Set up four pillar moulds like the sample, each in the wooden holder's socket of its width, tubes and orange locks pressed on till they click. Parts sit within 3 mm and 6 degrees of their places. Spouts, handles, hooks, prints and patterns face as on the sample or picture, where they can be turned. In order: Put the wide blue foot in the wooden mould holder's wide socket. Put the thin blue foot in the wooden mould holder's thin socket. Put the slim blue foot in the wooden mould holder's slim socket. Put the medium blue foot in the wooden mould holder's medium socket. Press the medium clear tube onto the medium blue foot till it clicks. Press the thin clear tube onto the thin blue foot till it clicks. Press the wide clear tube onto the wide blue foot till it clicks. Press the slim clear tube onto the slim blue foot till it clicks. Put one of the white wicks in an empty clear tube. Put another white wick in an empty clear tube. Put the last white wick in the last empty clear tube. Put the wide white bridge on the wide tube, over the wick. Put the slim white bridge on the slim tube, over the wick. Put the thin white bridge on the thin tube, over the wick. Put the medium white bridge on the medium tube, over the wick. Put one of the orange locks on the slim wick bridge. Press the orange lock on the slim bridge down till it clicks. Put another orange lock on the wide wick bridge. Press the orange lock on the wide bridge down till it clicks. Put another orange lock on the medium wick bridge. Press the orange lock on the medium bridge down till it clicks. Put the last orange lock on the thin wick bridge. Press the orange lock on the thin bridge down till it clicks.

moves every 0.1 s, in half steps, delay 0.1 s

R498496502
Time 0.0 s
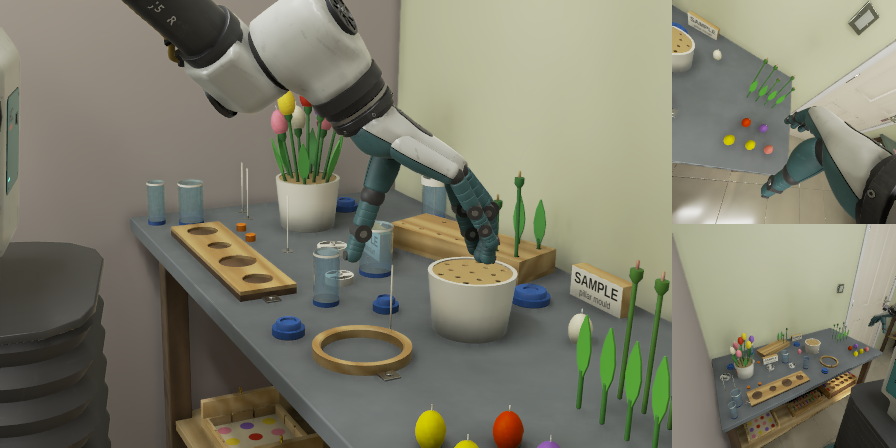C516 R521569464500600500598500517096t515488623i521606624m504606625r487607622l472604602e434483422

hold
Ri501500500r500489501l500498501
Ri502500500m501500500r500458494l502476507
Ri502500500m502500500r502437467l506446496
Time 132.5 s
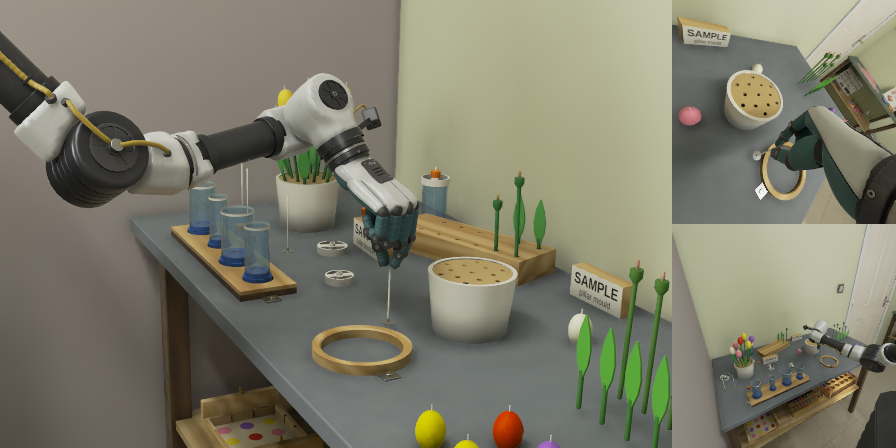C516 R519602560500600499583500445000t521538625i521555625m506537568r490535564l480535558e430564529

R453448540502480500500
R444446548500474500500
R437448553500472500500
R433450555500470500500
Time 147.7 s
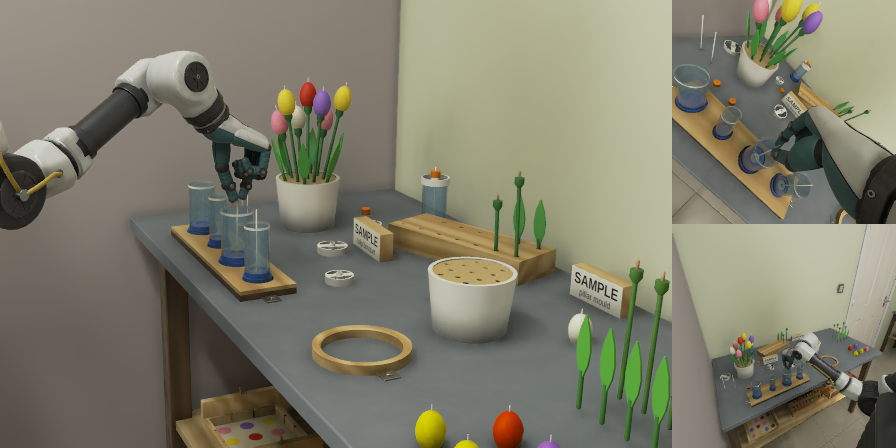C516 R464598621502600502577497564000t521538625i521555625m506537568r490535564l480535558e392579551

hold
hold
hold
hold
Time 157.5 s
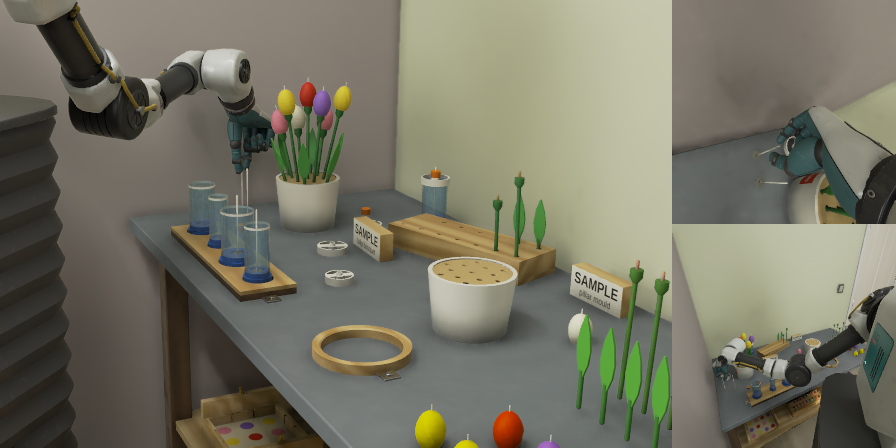C516 R457607708500600500534500594004t521531625i521562625m506537568r490535564l480535558e415562614

hold
Rt500508500i500492500
hold
Rt500506500i500494500
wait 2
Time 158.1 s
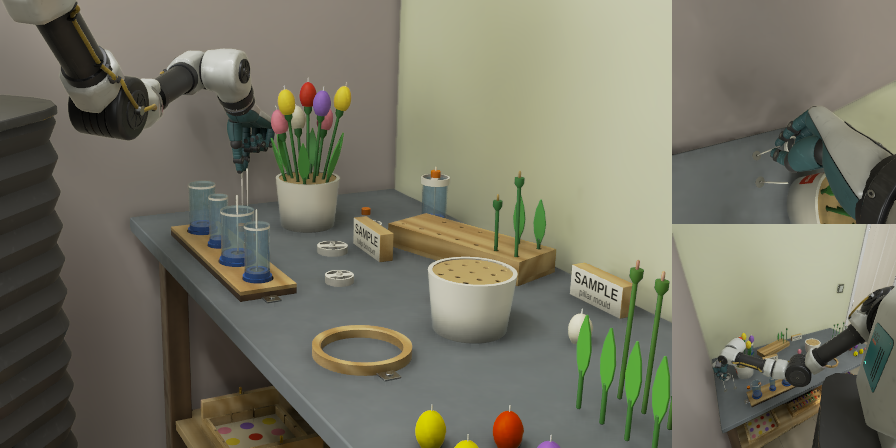C516 R457607708500600500534500594000t521538625i521555626m506537568r490534564l480535558e415562614

hold
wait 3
R498490498
R498482498
R498466496
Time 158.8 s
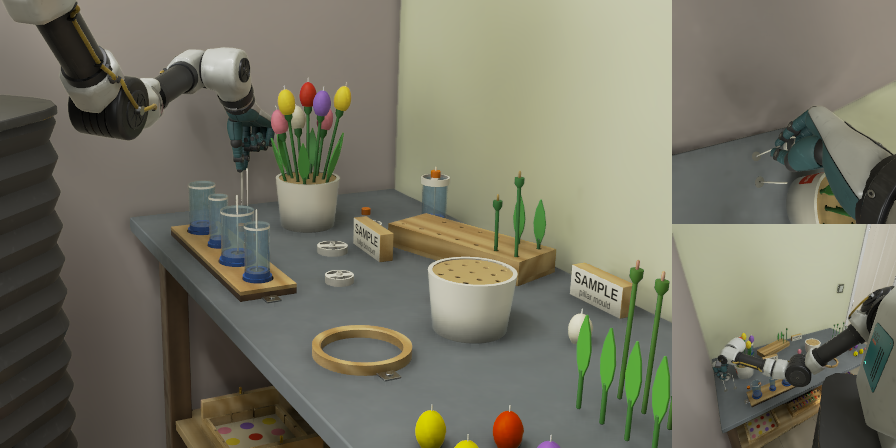C516 R457606708500600500534500594000t521538625i521555626m506537568r490534564l480535558e415562614

R497450494500498500500
R497430490500496500500
R497416484500494500500
R498412478500492500500
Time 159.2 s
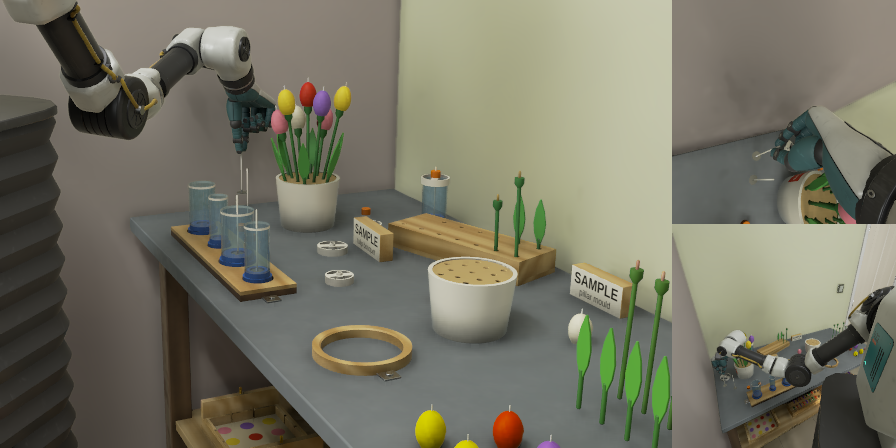C516 R457594707500600500532500595000t521538625i521555626m506537568r490534564l480535558e415562614

R496414470500490500500
R495424459500486500500
R496440448498482500500
R496458431498478500500
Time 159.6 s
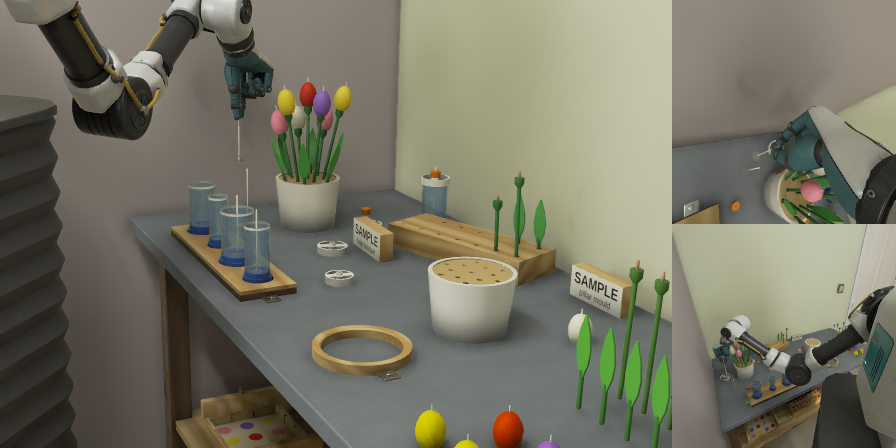C516 R457578699500600501524499597000t521538625i521555626m506537568r490534564l480535558e416562613

R495468419500472500500
R494480407500468500500
R492488399498464500500
R492494397498464502500
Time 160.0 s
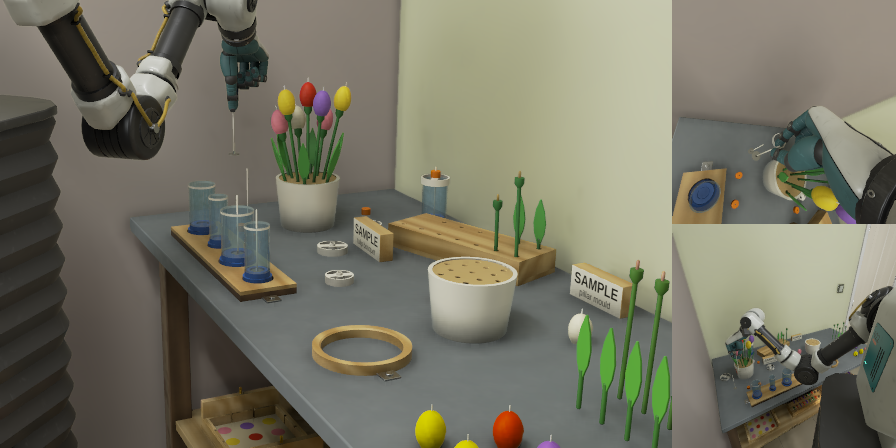C516 R456572682501600501503499600000t521538625i521555626m506537568r490534564l480535558e422568604

R494498397500464502500
R494504399500464502500
R494508401498466502500
R493512411498470502500
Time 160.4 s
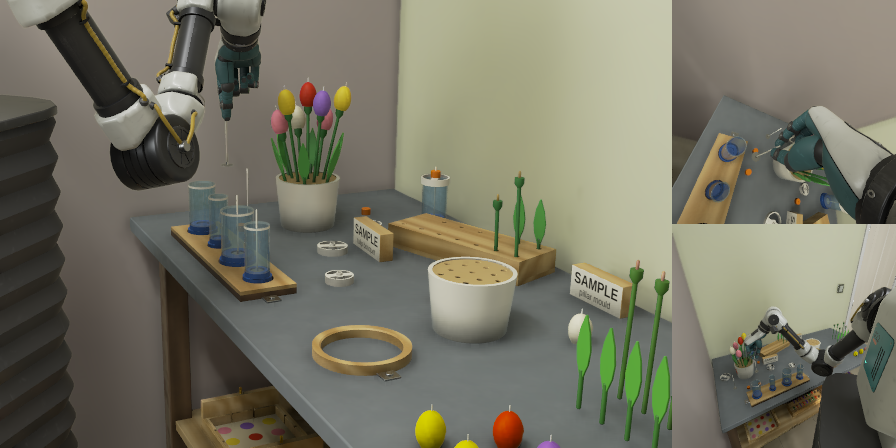C516 R455573661501600501477499597000t521538625i521555626m506537568r490534564l480535558e438573582

R492516423500472502500
R493518443500480502500
R493518461500486502500
R496514480500492502500
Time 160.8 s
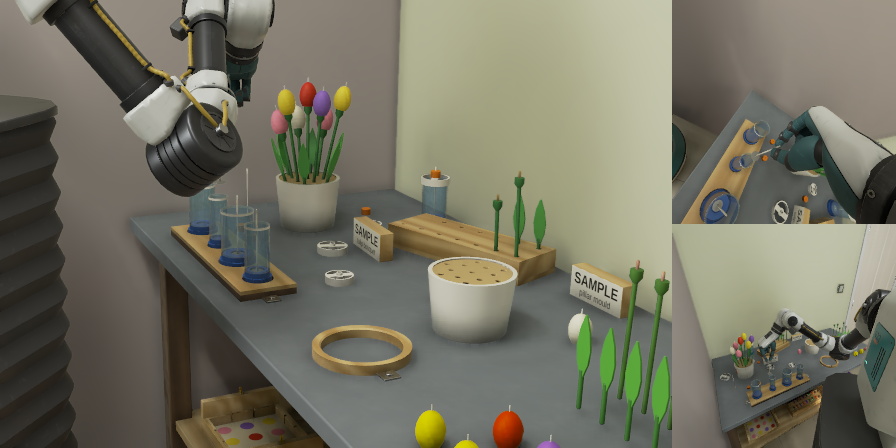C516 R454576646501600501460500592000t521538625i521555626m506537568r490534564l480535558e455566557

R497510492
R498504500
hold
hold
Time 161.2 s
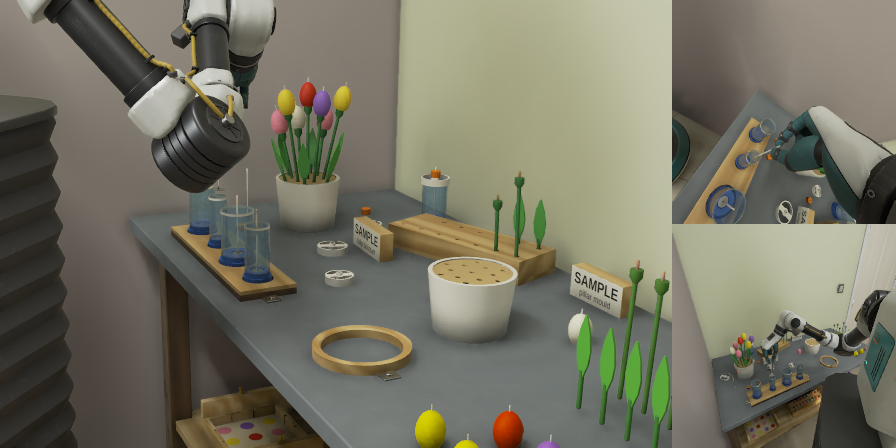C516 R454579644500600501458499591000t521538625i521555626m506537568r490534564l480535558e458563550

hold
hold
hold
R498498502
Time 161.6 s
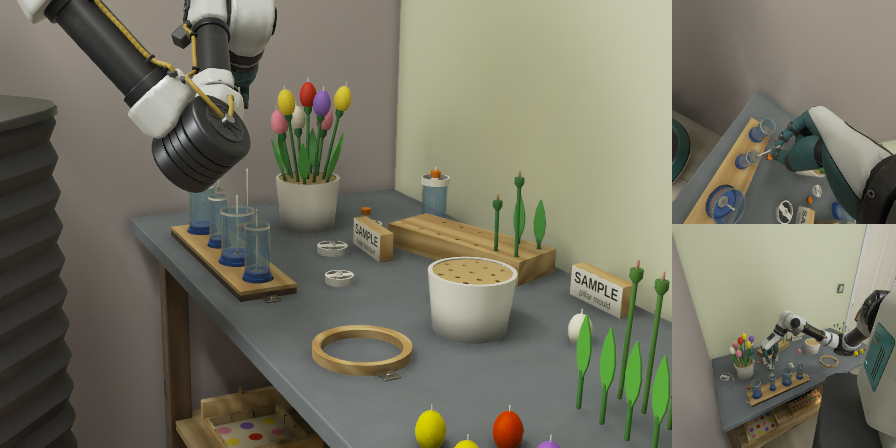C516 R454579644500600501458499591000t521538625i521555626m506537568r490534564l480535558e458563550

R498500504
hold
hold
hold
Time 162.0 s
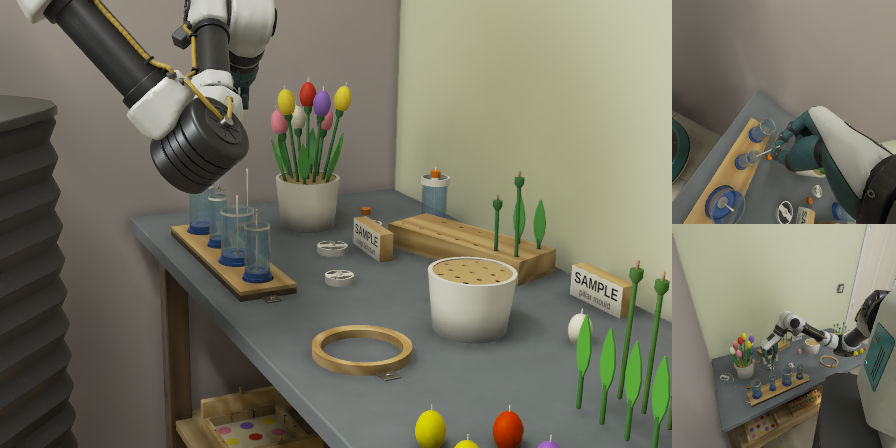C516 R454579644500600501458499591000t521538625i521555626m506537568r490534564l480535558e458564551

hold
hold
hold
hold
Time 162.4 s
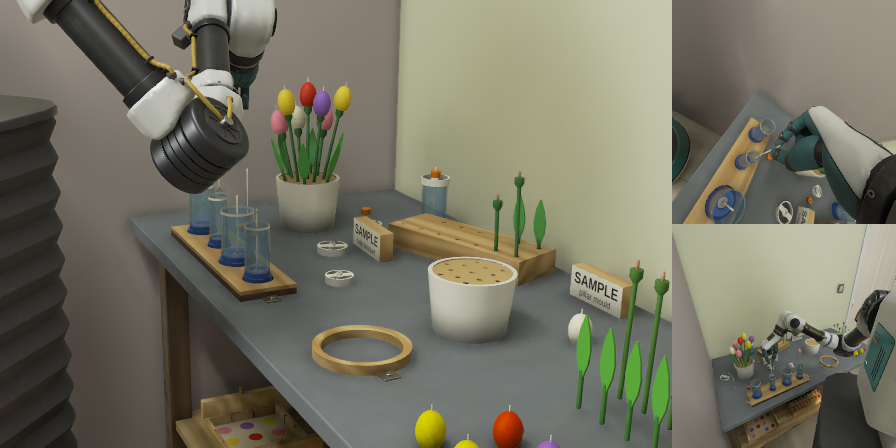C516 R454579644500600501458499591000t521538625i521555626m506537568r490534564l480535558e458563551

hold
hold
hold
R498498500500498500500
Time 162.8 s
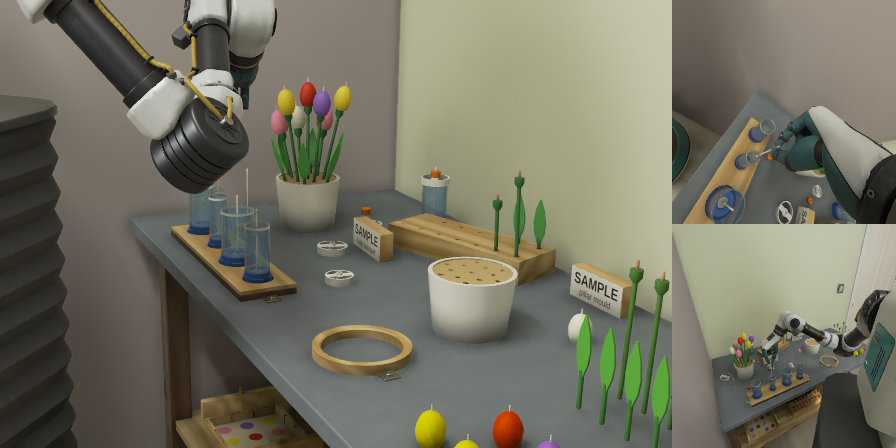C516 R454579644500600501458499591000t521538625i521555626m506537568r490534564l480535558e458563551

R496500500
R496506498
R496512498502500500500
R496520498
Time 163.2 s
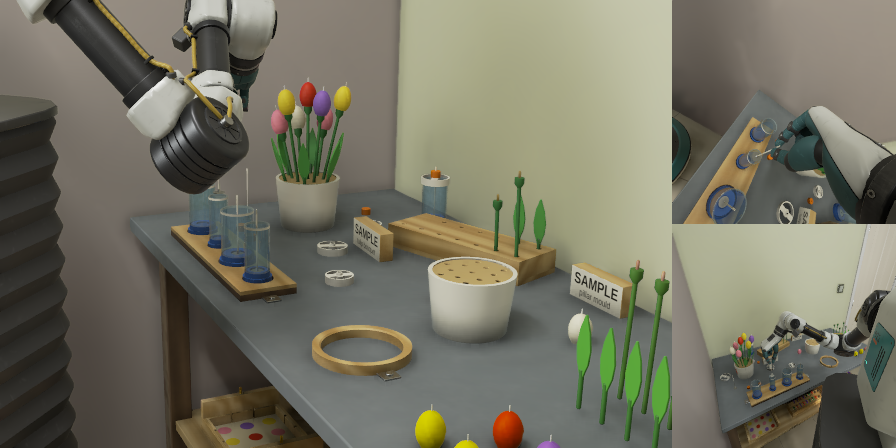C516 R454580643500600501457499590000t521538625i521555626m506537568r490534564l480535558e458563550

R496528498
R496536500
R498540502
R498544502
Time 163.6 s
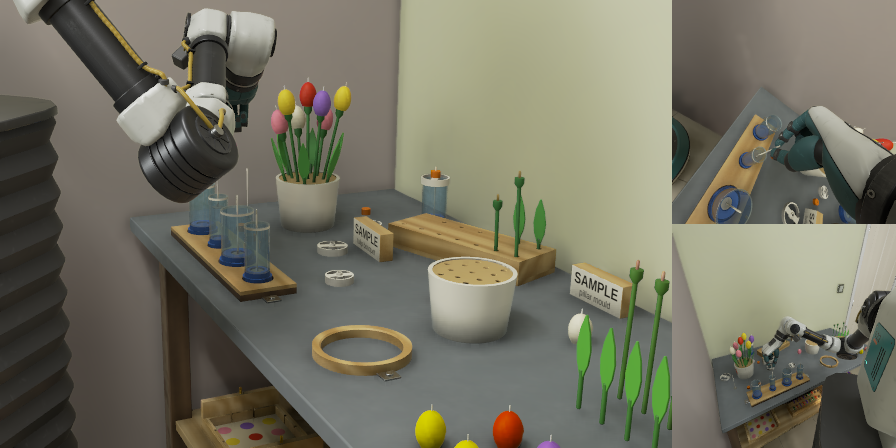C516 R453587643499600502457498590000t521538625i521555626m506537568r490534564l480535558e455566548

R498542502
R498534500
R498526500
R498518500
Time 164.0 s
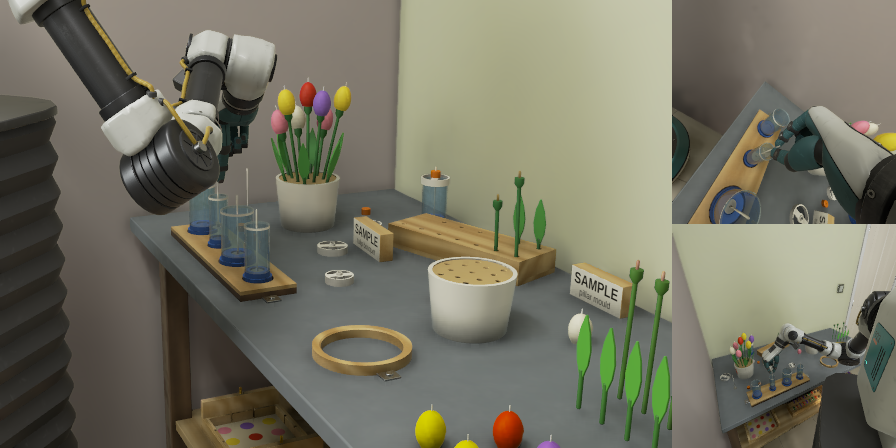C516 R454596643499600501457498590000t521538625i521555626m506537568r490534564l480535558e449570548

R498508502
R498502502
hold
hold
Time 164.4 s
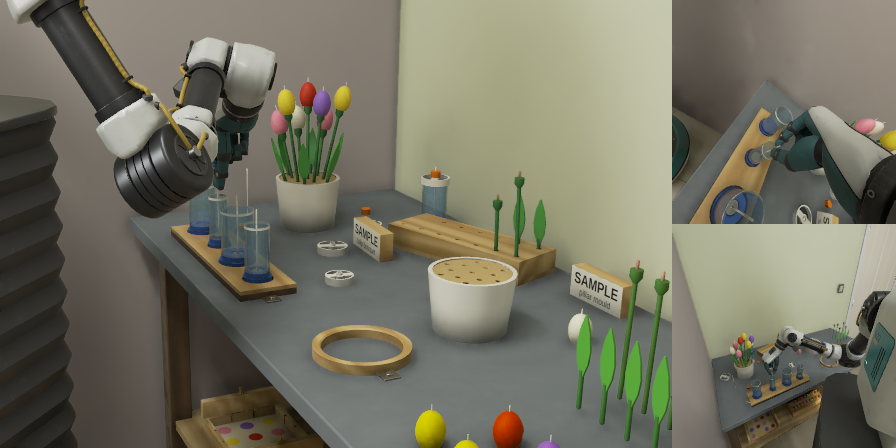C516 R454598643500600502457498590000t521538625i521555626m506537568r490534564l480535558e447571548

hold
hold
hold
hold
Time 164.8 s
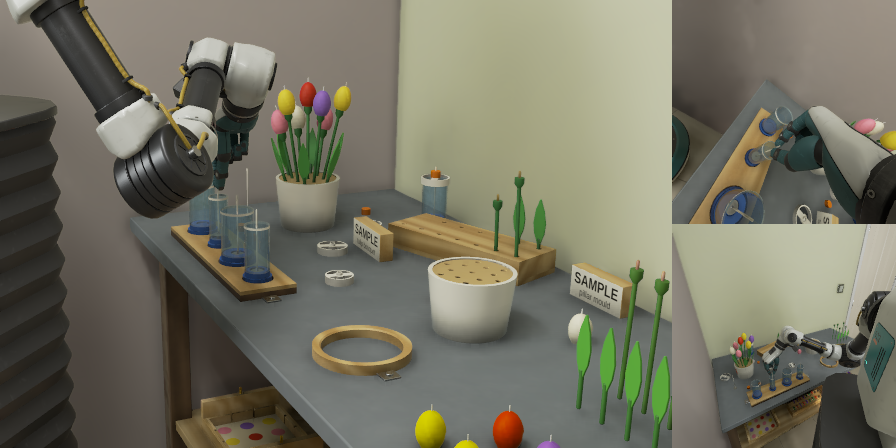C516 R454598643500600502457498590000t521538625i521555626m506537568r490534564l480535558e447571548

hold
hold
hold
hold
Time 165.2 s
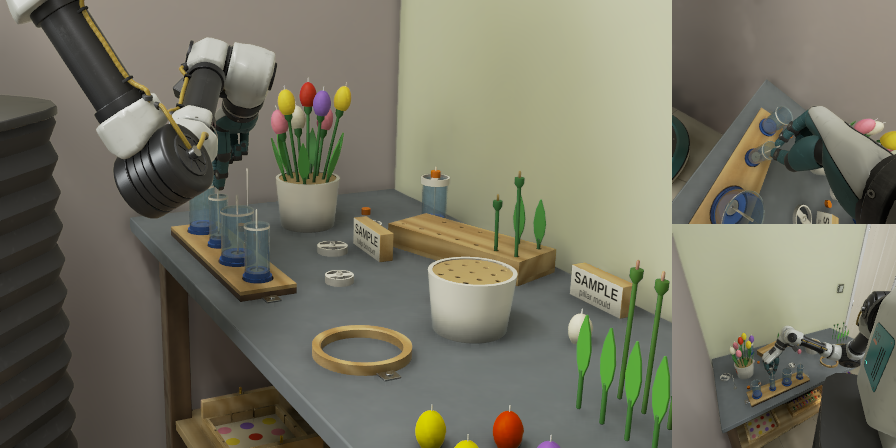C516 R454598643500600502457498590000t521538625i521555626m506537568r490534564l480535558e447571548

hold
R498498502
R498500502
R498502502
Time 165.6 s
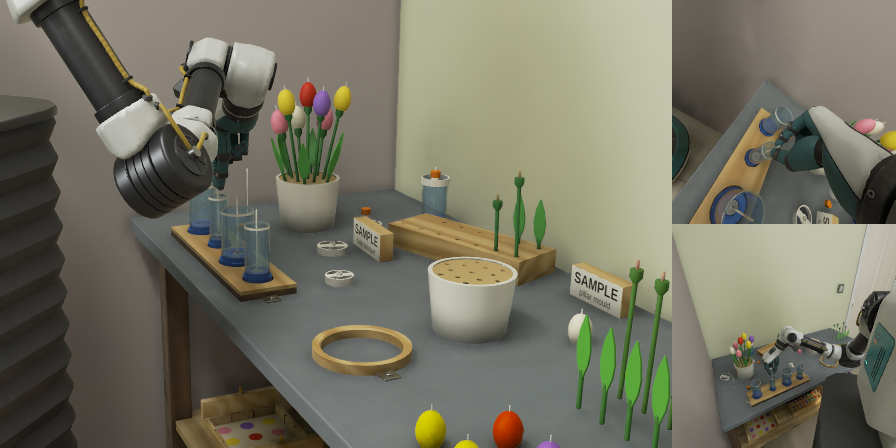C516 R454598643500600502457498590000t521538625i521555626m506537568r490534564l480535558e447571548

R498504502
R498504502
R498504502
hold
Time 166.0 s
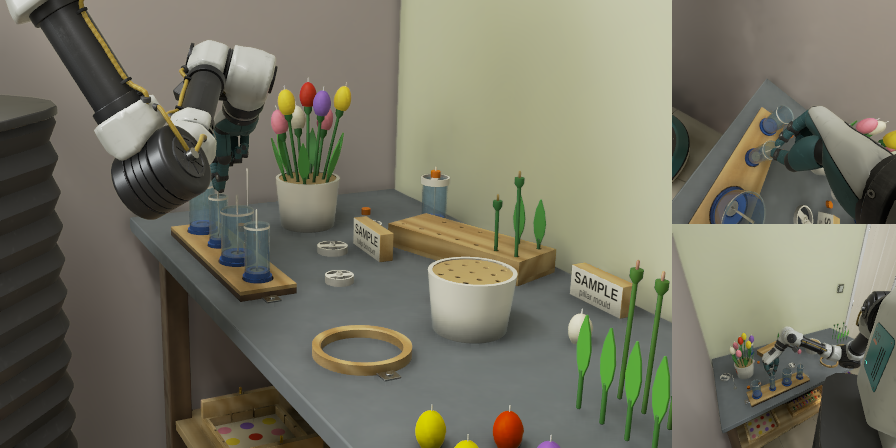C516 R454599643500600502457498590000t521538625i521555626m506537568r490534564l480535558e446572548

R498500500
R498500500
hold
hold
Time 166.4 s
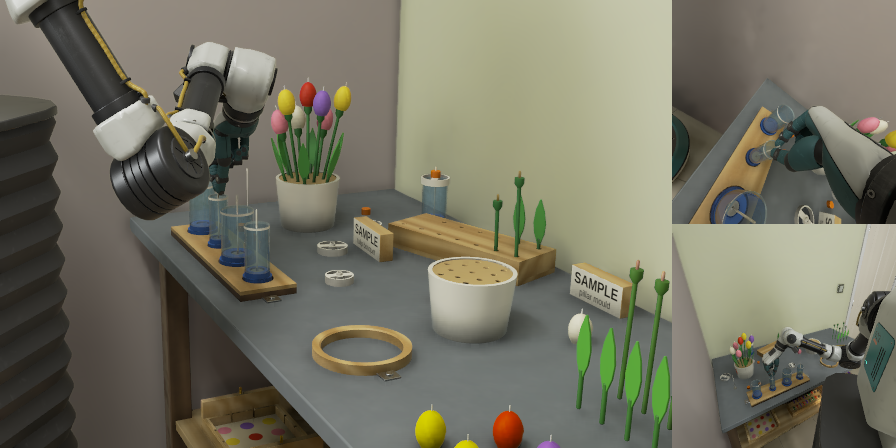C516 R454600643500600501457498590000t521538625i521555626m506537568r490534564l480535558e446572548

hold
Rt500495500i500507500
Rt500493500
Ri500508500
Ri500503500
hold
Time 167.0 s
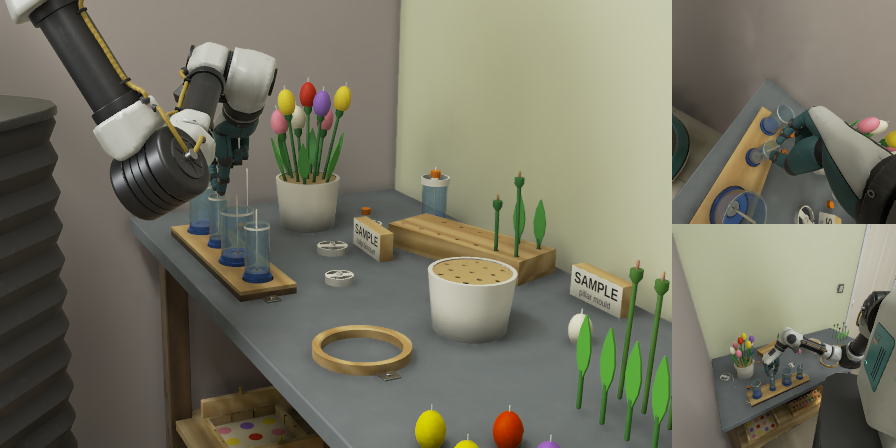C516 R454600643500600501457498590002t521532625i521561626m506537568r490534564l480535558e446572548

hold
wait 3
R498486502
R496474502
R496462502
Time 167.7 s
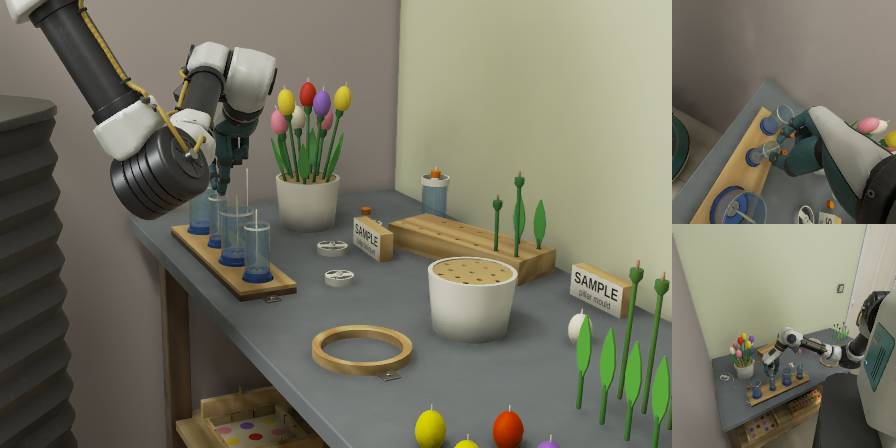C516 R454599643500600502457498590004t521531625i521562626m506537568r490534564l480535558e446572548

R498460500
R500470500
hold
hold
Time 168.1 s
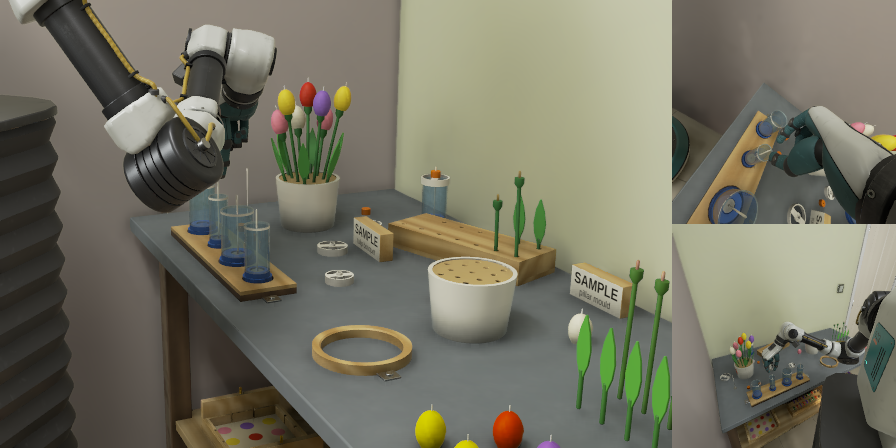C516 R454592643500600502457498590004t521531625i521562626m506537568r490534564l480535558e450569548

hold
R498486522502504496500
R502474546505508492500
R504468575505510488500
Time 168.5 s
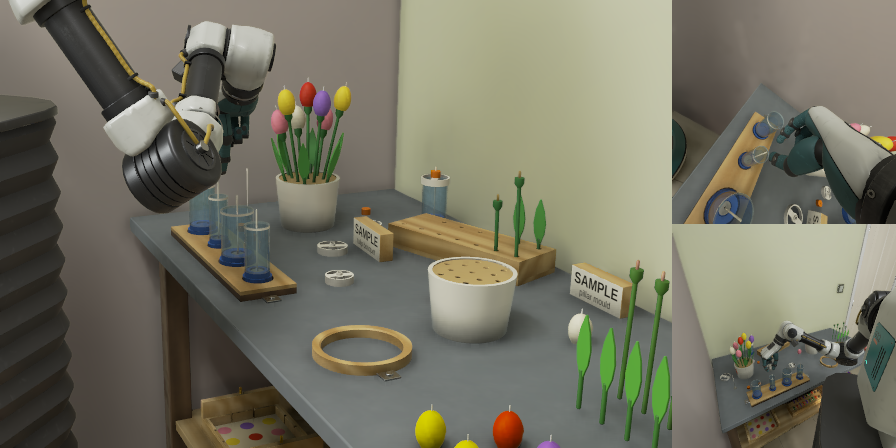C516 R454590646501600503459498591004t521531625i521562626m506537568r490534564l480535558e449570550

R506468593505512484500
R507468605506514480500
R507474607506516478500
R507480607504516478500
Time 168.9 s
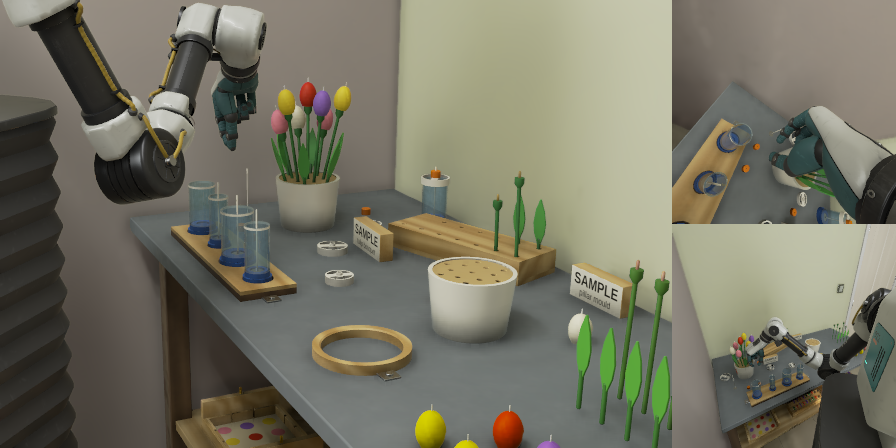C516 R456584666513599506467498595004t521531625i521562626m506537568r490534564l480535558e433577576

R507488607504516478500
R508504601504514478500
R507522589504512480500
R505544567503510484500
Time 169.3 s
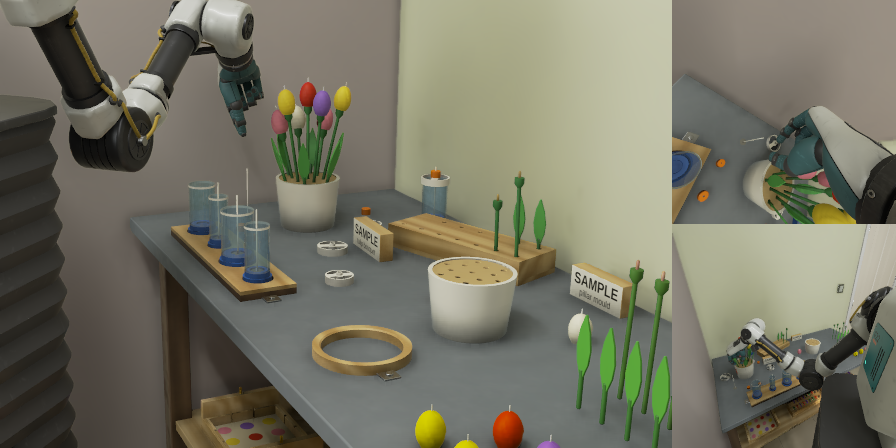C516 R459584688527596506478500597004t521531625i521562626m506537568r490534564l480535558e419572600

R503560542503508490500
R502562522502504494500
R499552510502502496500
R498530502
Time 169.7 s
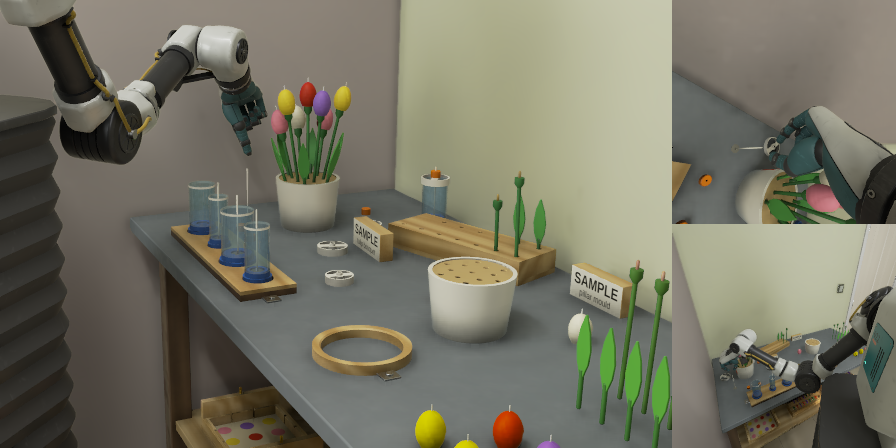C516 R460596696533594506482500598004t521531625i521562626m506537568r490534564l480535558e414570605

hold
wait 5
R498496498
hold
R498496498
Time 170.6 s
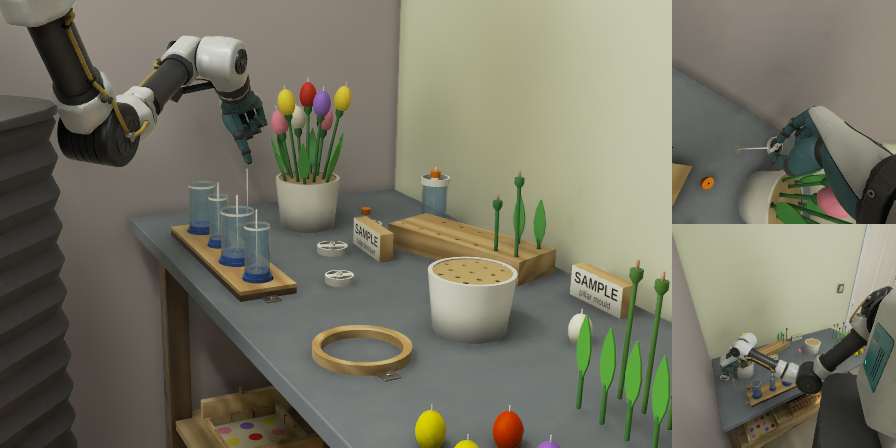C516 R460598696533594506482500598004t521531625i521562626m506537568r490534564l480535558e413570604

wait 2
R498514498
R498532498
R498536498
R498526498
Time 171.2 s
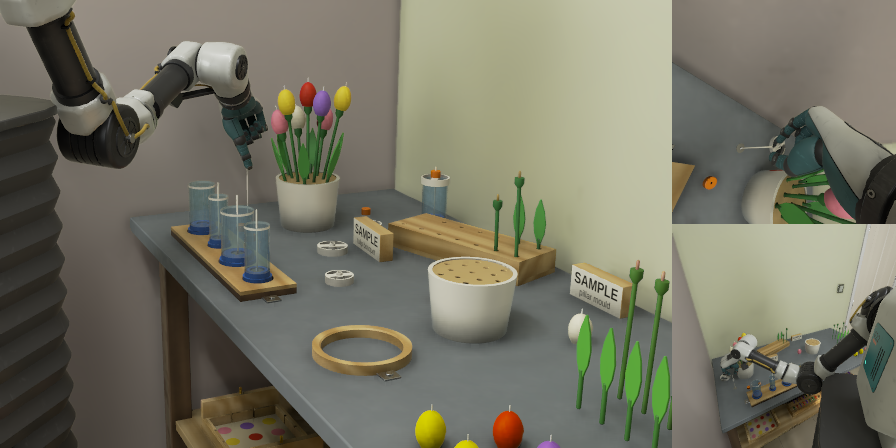C516 R460602696533594506482500598004t521531625i521562626m506537568r490534564l480535558e413571603

R498512498
hold
hold
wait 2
Rt500507500i500492500
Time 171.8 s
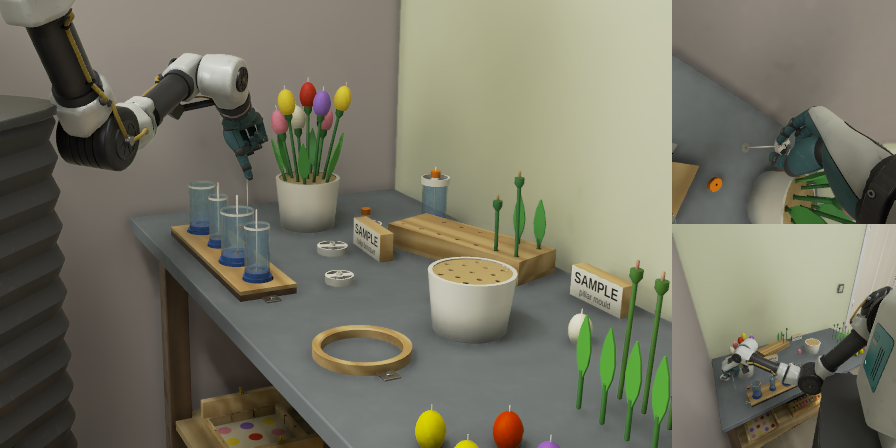C516 R461606696533594506482500598004t521531625i521562626m506537568r490534564l480535558e413572602

hold
hold
hold
Rt500501500
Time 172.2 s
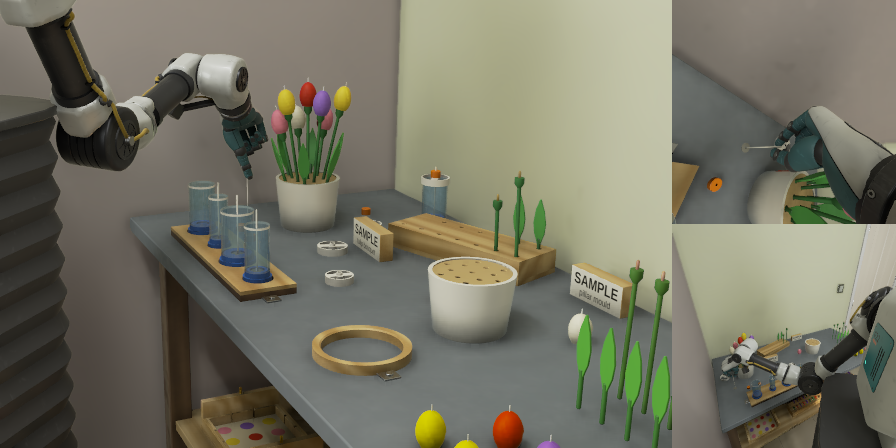C516 R461606696533594506482500598000t521538625i521555626m506537568r490534564l480535558e413572602

hold
hold
hold
hold
R496492500
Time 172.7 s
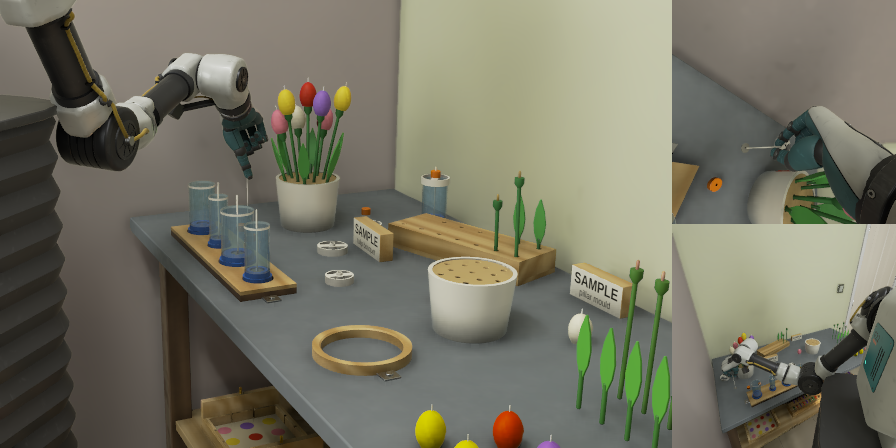C516 R461606696533594506482500598000t521538625i521555626m506537568r490534564l480535558e413572602

R496482500
R496466498
R497450494
R493436487500500504500
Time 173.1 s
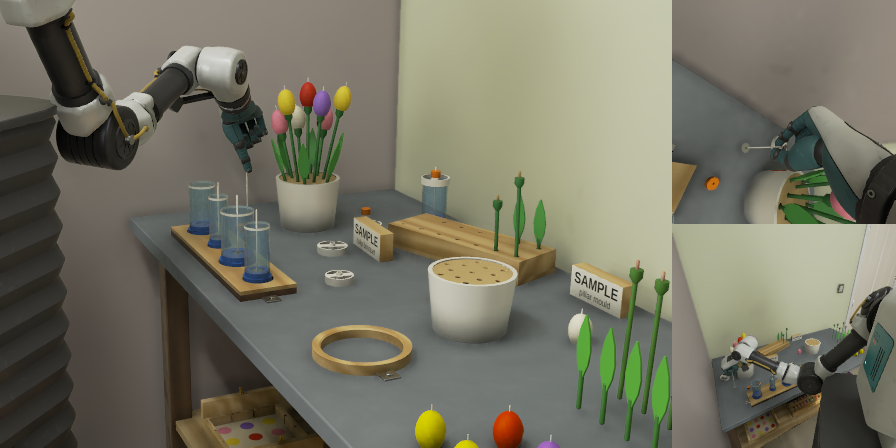C516 R460602696533594506482500598000t521538625i521555626m506537568r490534564l480535558e413571602

R490426481500500506500
R485426469499500508500
R480428456497500512500
R473436444495500518500
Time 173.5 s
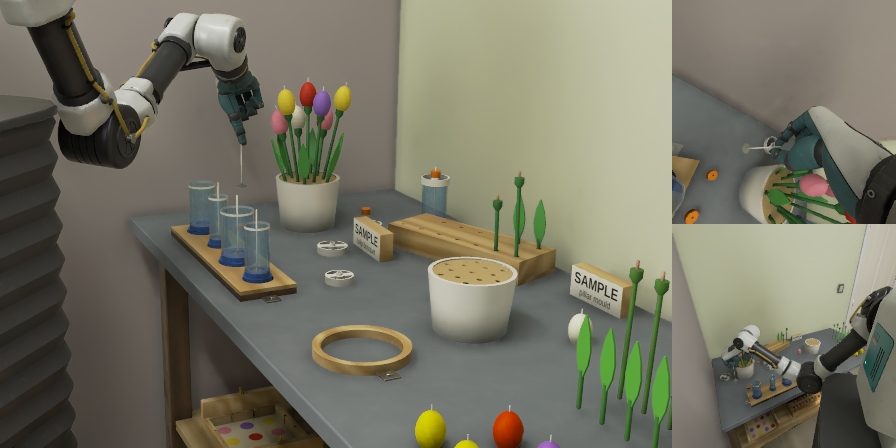C516 R458587691529596506482499598000t521538625i521555626m506537568r490534564l480535558e414571603

R469444433494500520500
R466456427496500522500
R464466423496500524500
R466482427494500522500
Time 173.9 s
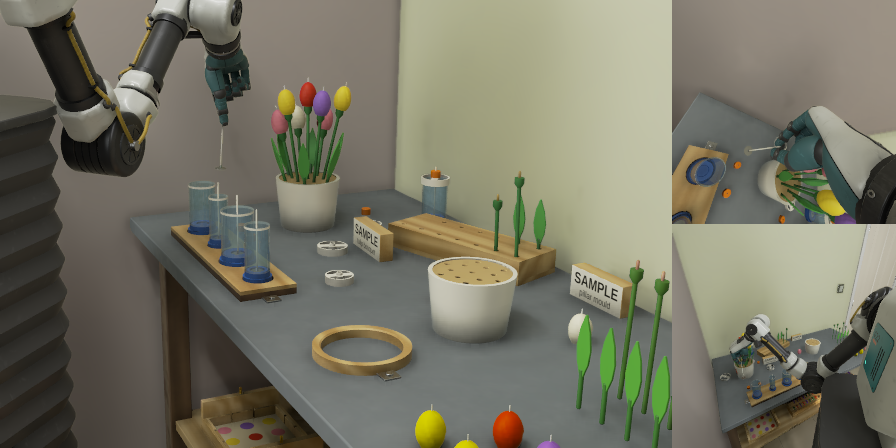C516 R451577677515599504482499598000t521538625i521555626m506537568r490534564l480535558e416573598

R469496437494500520500
R476506452495500516500
R483512466497500512500
R488512481
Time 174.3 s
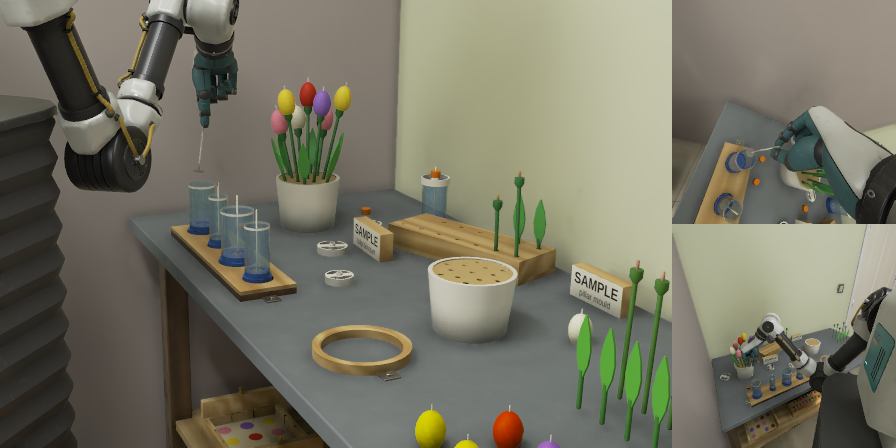C516 R445577665502600501482500598000t521538625i521555626m506537568r490534564l480535558e420577589

R493508491500500504500
R496502498
hold
hold
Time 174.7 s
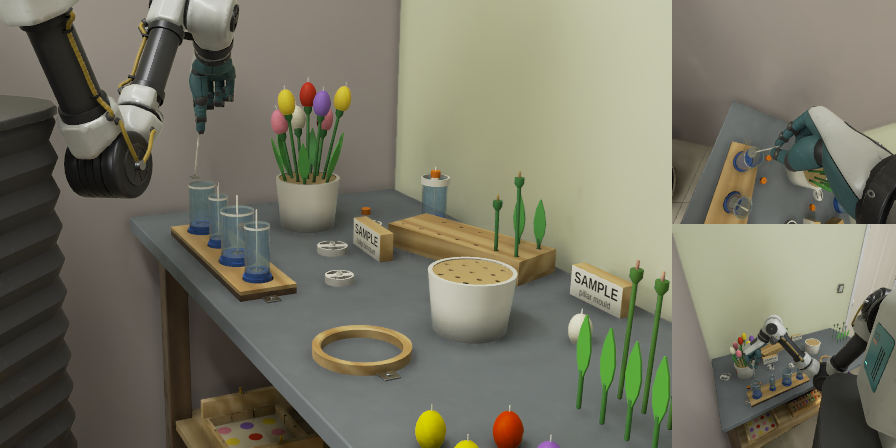C516 R444578663500600501482499598000t521538625i521555626m506537568r490534564l480535558e421578585

hold
hold
hold
hold
